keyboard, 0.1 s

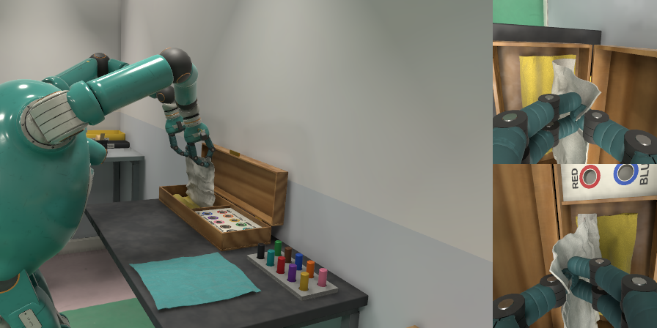R -126 312 1554, 30 94 18, -82 35 -45, 0, tips 0 -5 145, 12 2 145, -12 4 146. L -217 307 1708, 31 94 17, 82 -35 45, 0, tips 0 5 145, 12 -3 146, -12 -3 146. Base. Camera 508, 1 19 98, 100 -6 0

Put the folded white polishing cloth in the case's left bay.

R> a4 f4 s2 j1 L> a3 f4 s3 j1
